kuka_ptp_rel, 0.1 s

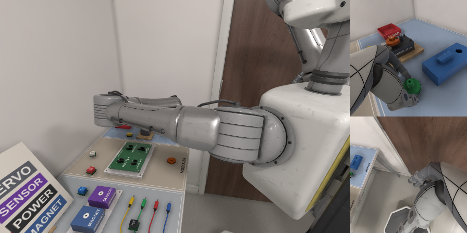R joints 145 18 95 133 -127 -96 -58, 237 -334 388, -3 74 -67, 70 -46 -55, 104, tips 9 -10 133, 25 112 135, 7 113 135, -11 113 131. L joints 73 49 -81 109 -144 78 -50, 636 112 22, 26 -32 -91, -80 -60 -1, 20, tips 14 -25 134, 16 -74 136, 7 -49 68, -11 -46 60. Torso joints 654. Base. Camera -97 487 534, 78 -45 -44, -49 -87 3

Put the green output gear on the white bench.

L: PTP_REL {A1 -0.05, A2 -0.04, A3 -0.03, A4 0.01, A5 -0.06, A6 0.01, A7 0.05}
L: GRIP(5.4)
L: SET_thumb({thumb_x -1.1, thumb_y -0.2, thumb_z 0.0})
